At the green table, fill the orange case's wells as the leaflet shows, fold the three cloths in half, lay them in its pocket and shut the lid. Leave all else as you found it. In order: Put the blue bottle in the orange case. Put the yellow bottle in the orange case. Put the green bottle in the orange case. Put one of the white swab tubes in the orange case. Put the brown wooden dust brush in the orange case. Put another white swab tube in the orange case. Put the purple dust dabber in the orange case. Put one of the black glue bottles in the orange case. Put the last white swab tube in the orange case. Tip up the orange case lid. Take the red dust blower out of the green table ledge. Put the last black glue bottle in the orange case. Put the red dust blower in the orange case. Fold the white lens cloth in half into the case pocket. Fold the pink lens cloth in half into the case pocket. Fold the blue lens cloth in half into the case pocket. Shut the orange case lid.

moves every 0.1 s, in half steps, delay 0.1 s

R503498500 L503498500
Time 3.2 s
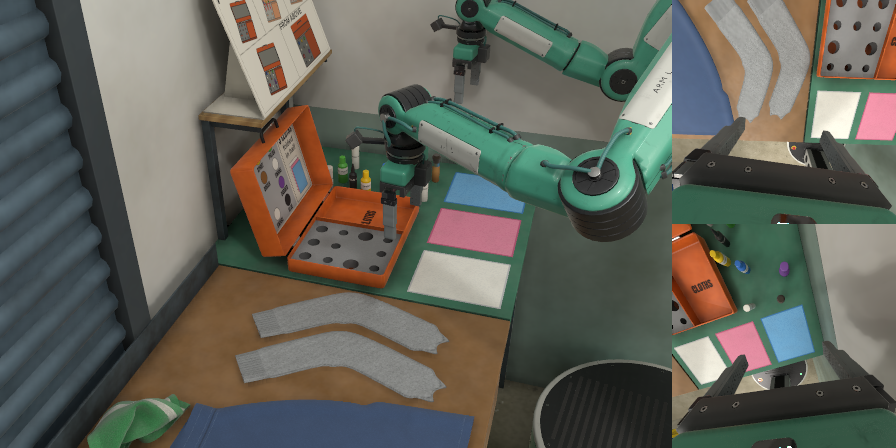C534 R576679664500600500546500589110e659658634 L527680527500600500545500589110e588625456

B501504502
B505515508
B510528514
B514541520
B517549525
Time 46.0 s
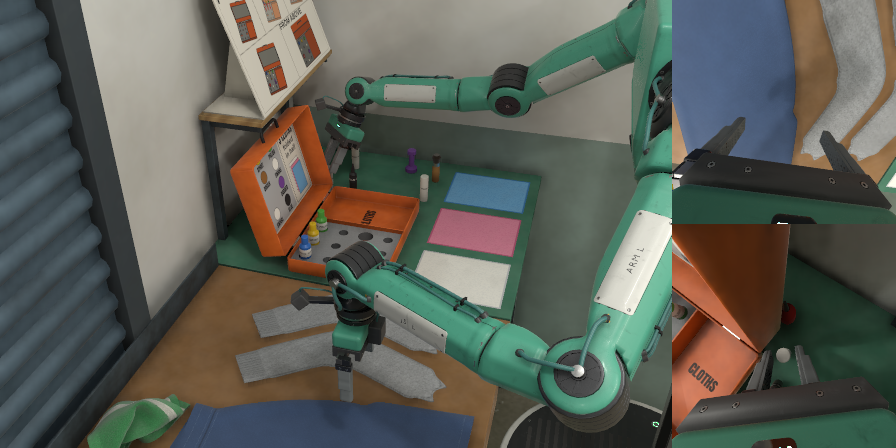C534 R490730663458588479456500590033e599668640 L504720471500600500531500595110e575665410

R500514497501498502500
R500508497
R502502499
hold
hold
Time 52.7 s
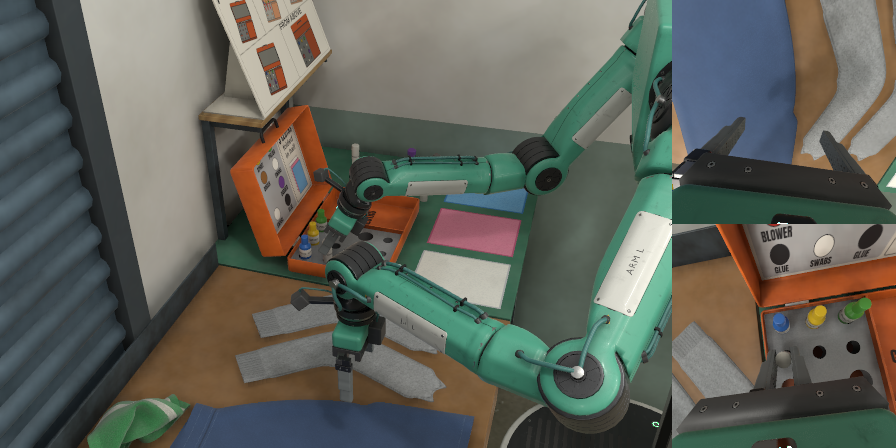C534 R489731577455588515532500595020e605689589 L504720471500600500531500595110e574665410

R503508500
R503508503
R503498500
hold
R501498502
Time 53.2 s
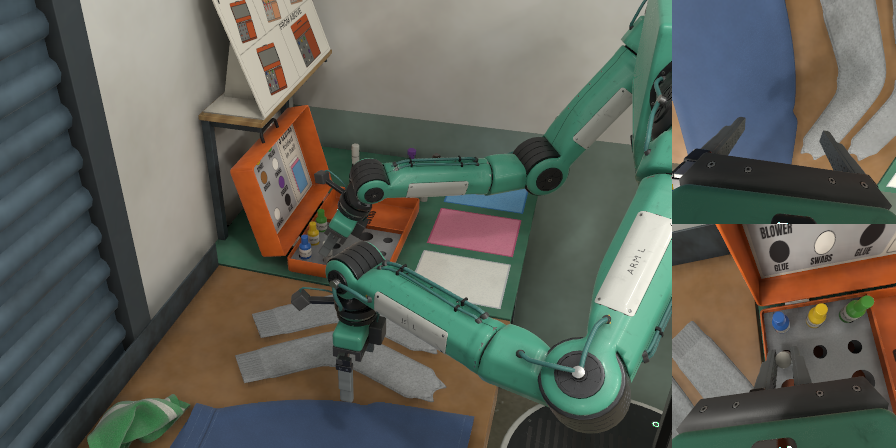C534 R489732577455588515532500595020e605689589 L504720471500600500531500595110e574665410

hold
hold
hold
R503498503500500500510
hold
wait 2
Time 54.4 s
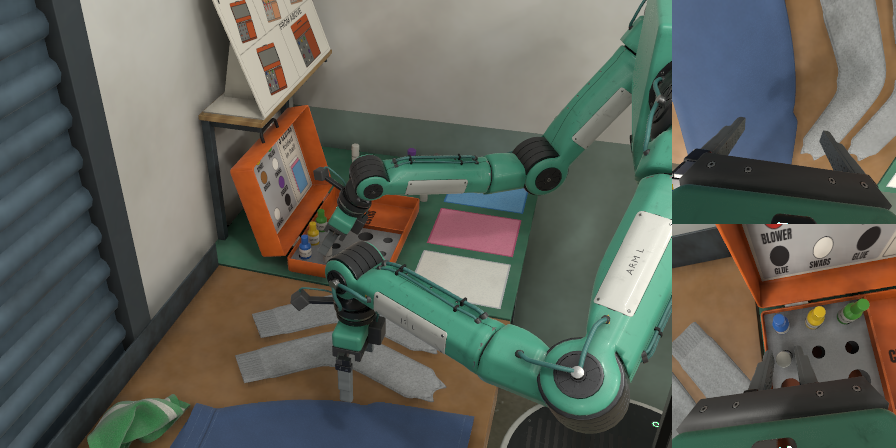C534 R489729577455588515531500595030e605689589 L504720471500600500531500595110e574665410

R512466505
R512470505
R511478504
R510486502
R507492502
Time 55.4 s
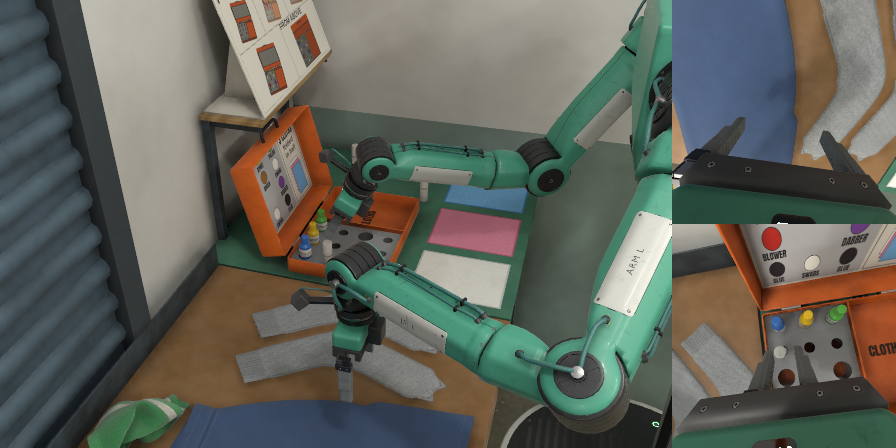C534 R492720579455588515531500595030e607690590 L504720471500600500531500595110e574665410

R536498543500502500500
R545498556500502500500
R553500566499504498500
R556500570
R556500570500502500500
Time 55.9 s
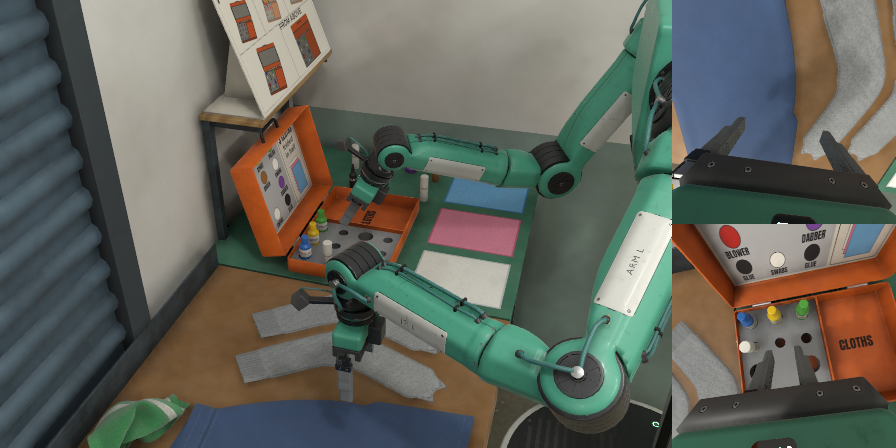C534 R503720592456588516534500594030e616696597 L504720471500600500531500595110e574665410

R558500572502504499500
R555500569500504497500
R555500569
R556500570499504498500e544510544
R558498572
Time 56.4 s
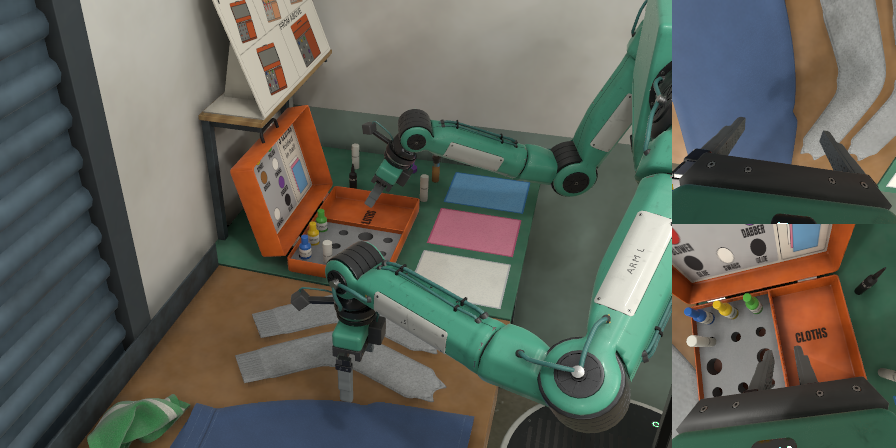C534 R517721612457589517536500593030e629702607 L504720471500600500531500595110e574665410

R556498570
R558500569499504498500
R556500570499504498503
R555500569502504499500
R555500569502504499500
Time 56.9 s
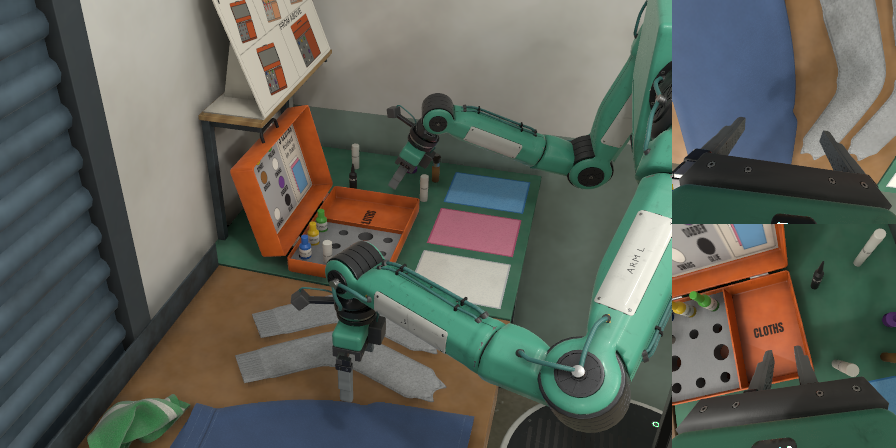C534 R534721633459590517539500592033e645704620 L504720471500600500531500595110e574665410

R556500570
R556500570499502498500
R556500570499504498500
R558500572
R556500570500504500500
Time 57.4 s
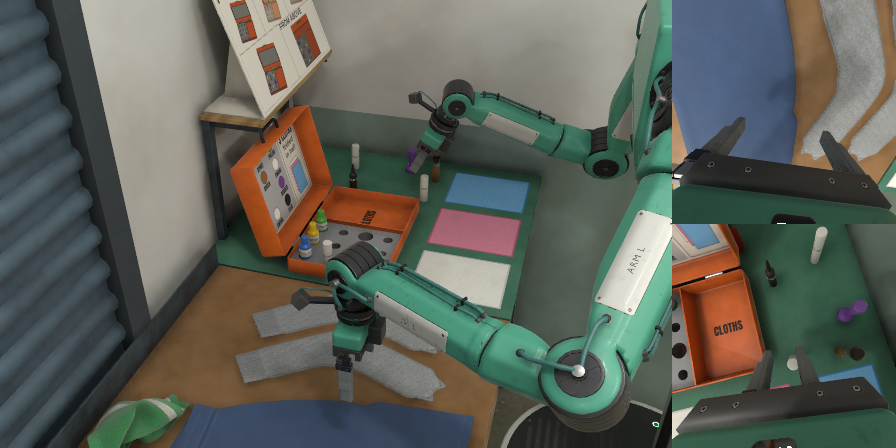C534 R547721650460590518542500591033e656703627 L504720471500600500531500595110e574665410

R556498570499504498500
R553504566500504497500
R546512561
R527534545500502500500
R512550529
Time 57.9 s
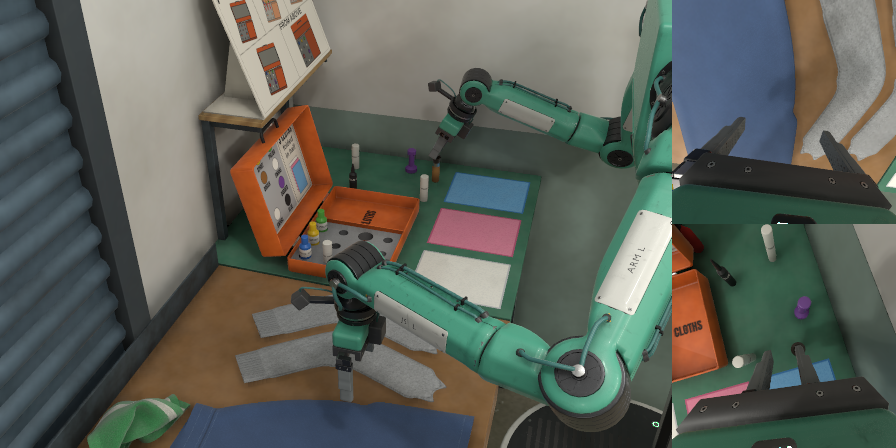C534 R561723669462591519544500590033e668700635 L504720471500600500531500595110e574665410

R503540513
R501522504
R498520501
R498524501
R498524501
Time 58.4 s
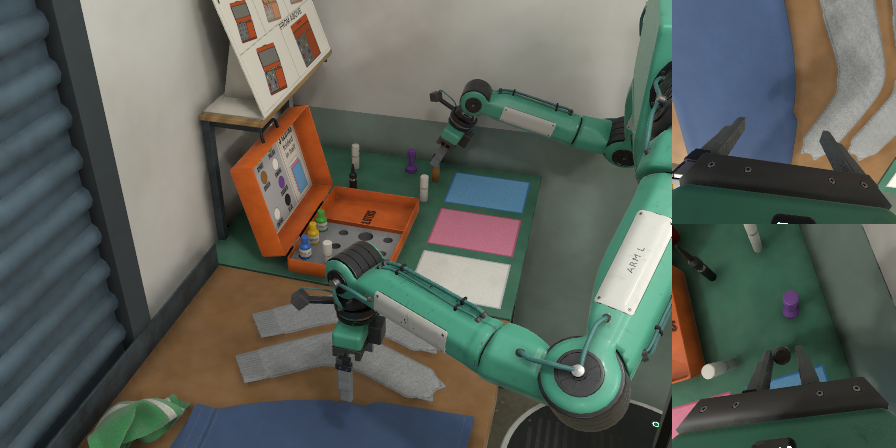C534 R561733673462591519545500589033e669700634 L504720471500600500531500595110e574665410

R500520500
R500514500
R501510502
hold
hold
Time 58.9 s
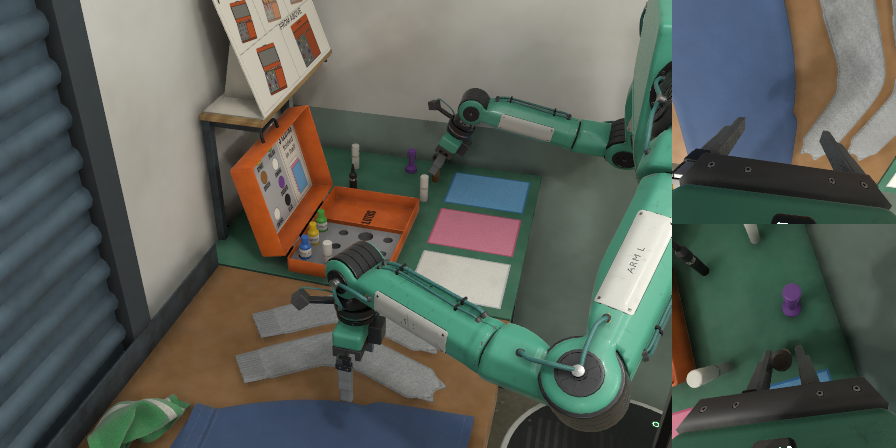C534 R561738673462591519545500589033e669701633 L504720471500600500531500595110e574665410

R503498500500500500496
hold
R503498500500500500496
hold
R501498502500500500496
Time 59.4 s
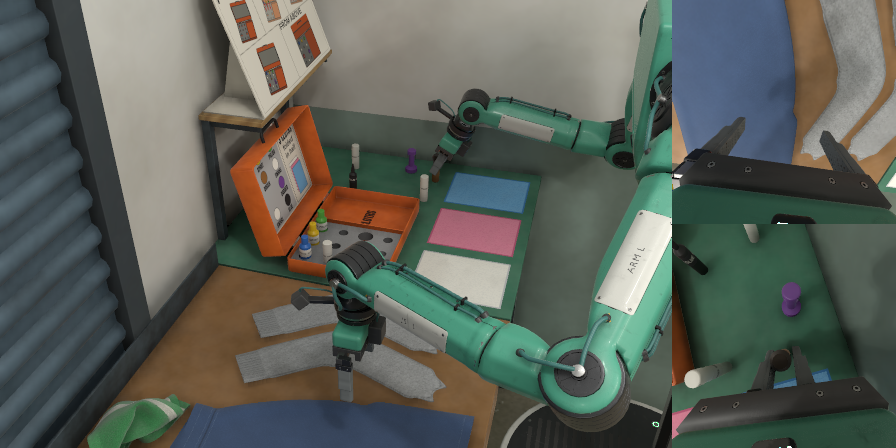C534 R561738673462591519545500589025e669701633 L504720471500600500531500595110e574665410

hold
R502498499500500500496
hold
R502500499500500500496
hold
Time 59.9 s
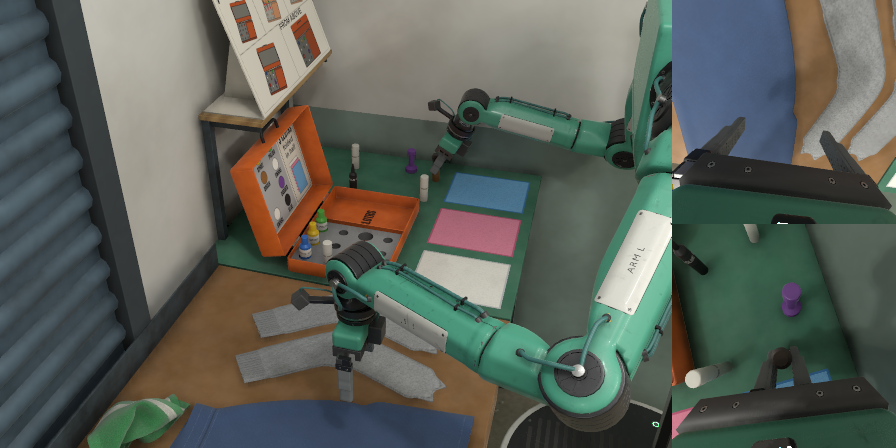C534 R561738673463591519545500589020e669701633 L504720471500600500531500595110e574665410

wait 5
R500482500
R500460500
R496436498
R489422493
R480424485
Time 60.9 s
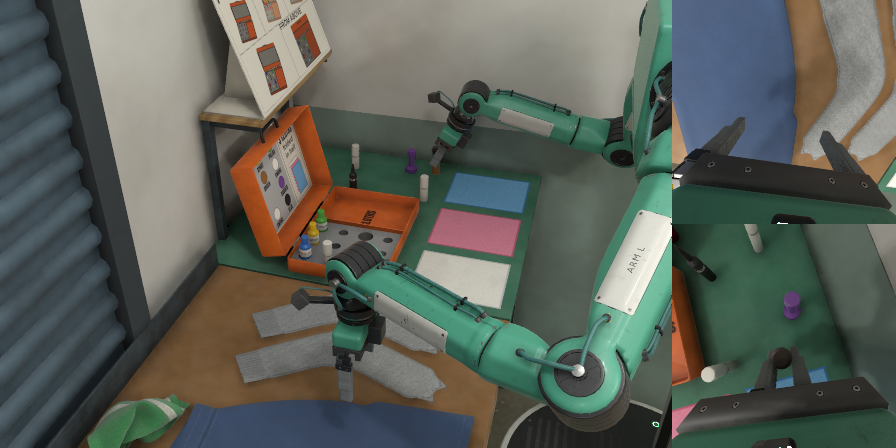C534 R560730673462591519545500589020e668700635 L504720471500600500531500595110e574665410

R471438475
R460462458498498501500
R448482444498496501500
R443494438500494500500
R443498435500494500500
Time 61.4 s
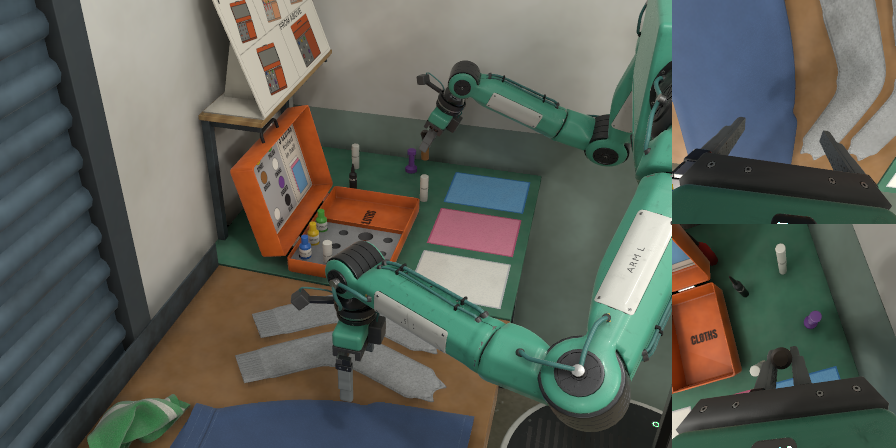C534 R551717664462591518543500590019e657700635 L504720471500600500531500595110e574665410

R445498434498494501500
R445498434
R445498434501496502500
R446500433501496502500
R448502432498496501500
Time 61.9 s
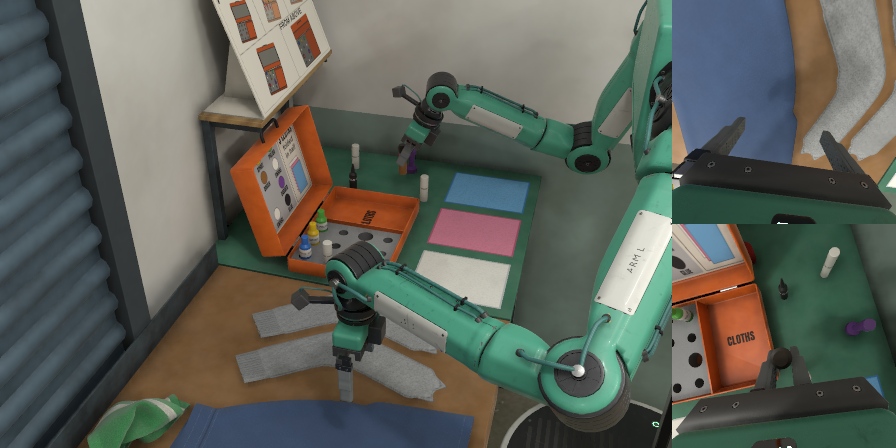C534 R533717644461591517539500592019e640700626 L504720471500600500531500595110e574665410

R448504432498496501500
R449504433
R449502433500496500500
R449502430
R449504430500498500500
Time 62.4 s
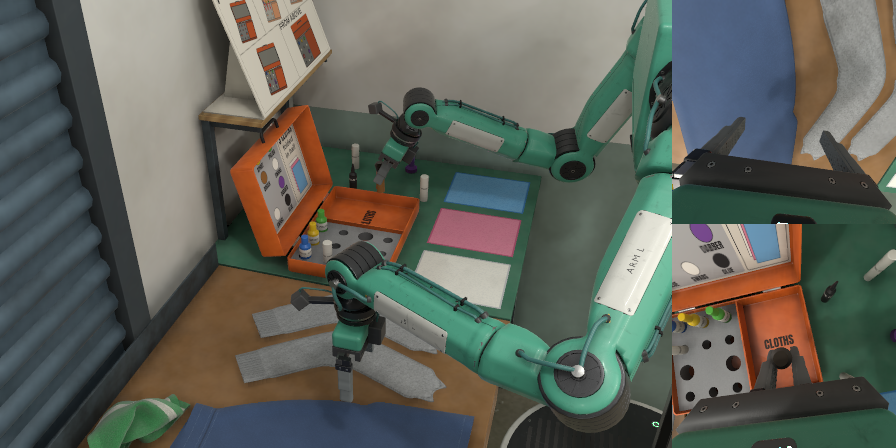C534 R520718626460591515536500593019e630699618 L504720471500600500531500595110e574665410

R449504433500498500500
R449502433498496501500
R449502433
R452504433500498500500
R452510433501496502500
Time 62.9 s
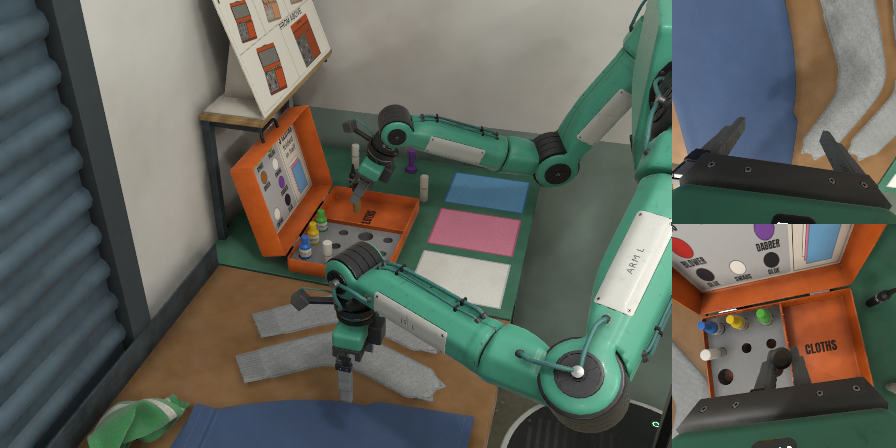C534 R505719607460591514534500594019e617696607 L504720471500600500531500595110e574665410

R456516438
R468528449
R479536463
R490536479
R496526493
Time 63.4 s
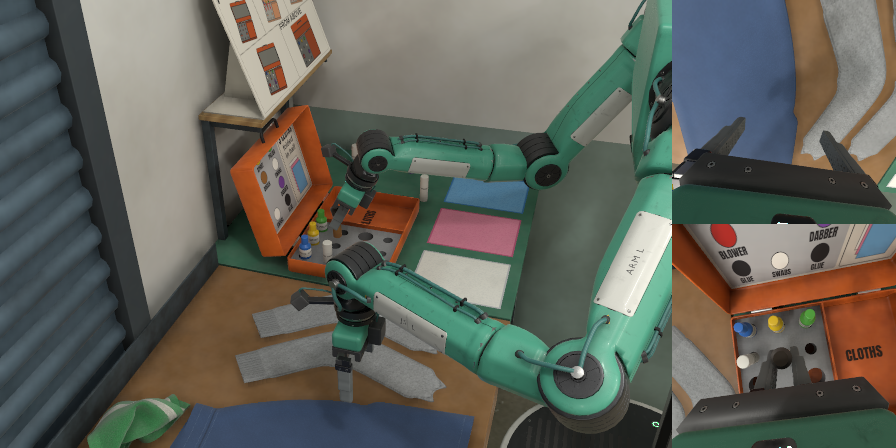C534 R495726591460590514532500595019e608691598 L504720471500600500531500595110e574665410

R502514499
hold
hold
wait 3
R503496503
hold
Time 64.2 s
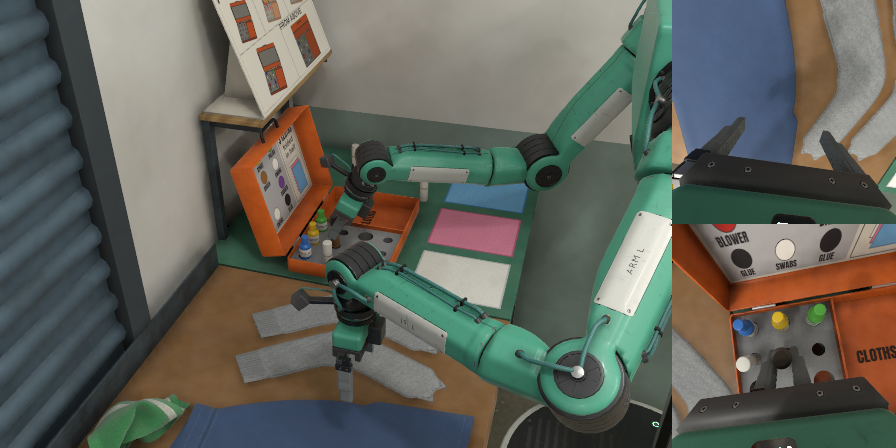C534 R494730590460590514532500595019e608691597 L504720471500600500531500595110e574665410

hold
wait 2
R504496502
R504498502
R504502502
R504504502
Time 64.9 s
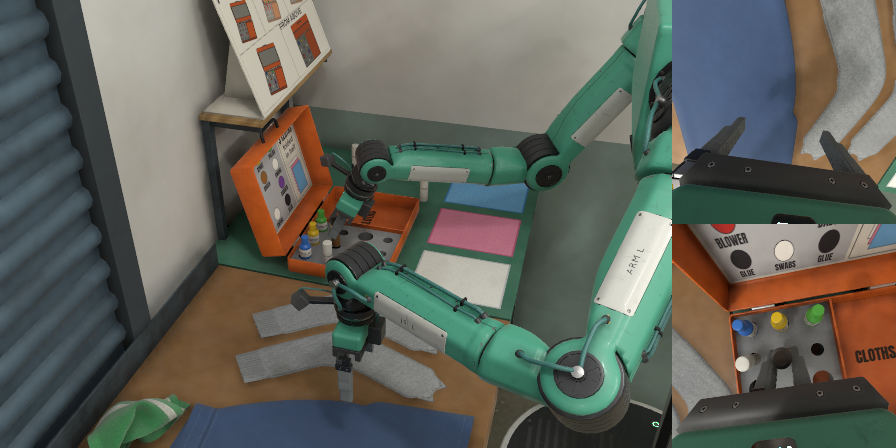C534 R494730590459590514532500595019e608691597 L504720471500600500531500595110e574665410

R501506502
R501508502
R503510500
R504510502
R503510500
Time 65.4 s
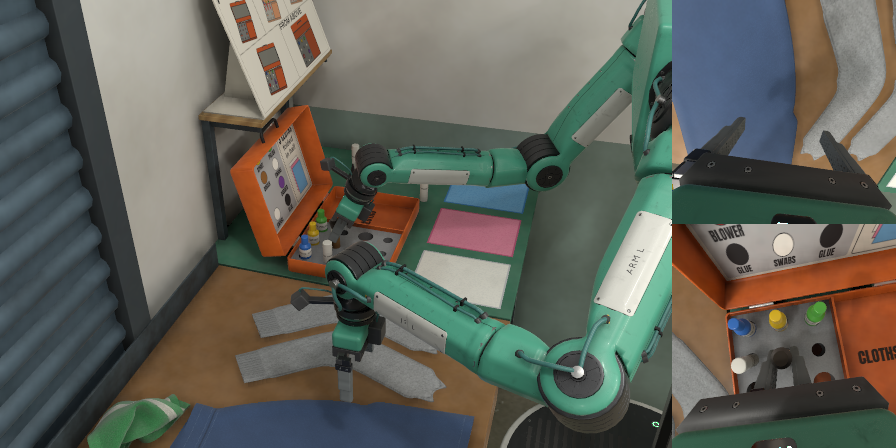C534 R494732590460590514532500595019e609692597 L504720471500600500531500595110e574665410

R503508500
R503506500
R503506500
R504506502
R503506500
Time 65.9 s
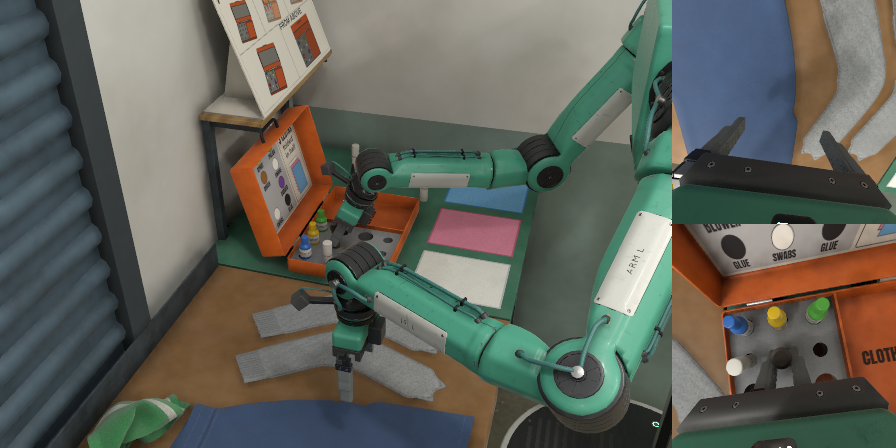C534 R494735590459590514532500595019e609692597 L504720471500600500531500595110e574665410

R501506502
R501504502
R503498500
hold
hold
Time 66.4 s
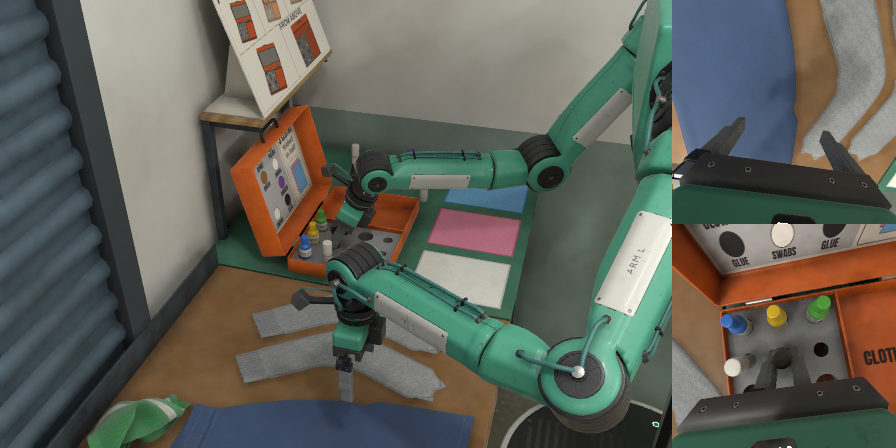C534 R494736590459590514532500595019e609692597 L504720471500600500531500595110e574665410

hold
hold
hold
R503498503500500500513
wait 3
R503492500
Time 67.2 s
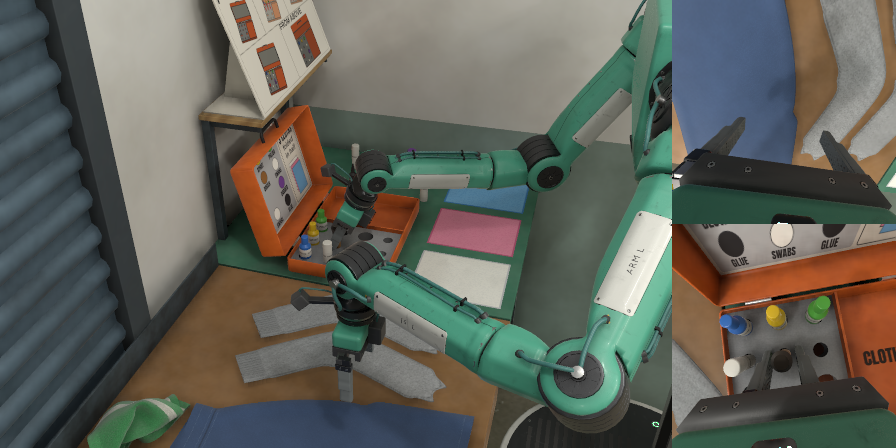C534 R494736590460590514532500595032e609692597 L504720471500600500531500595110e574665410

R503480500
R503464500
R504450502
R507446505
R511450507
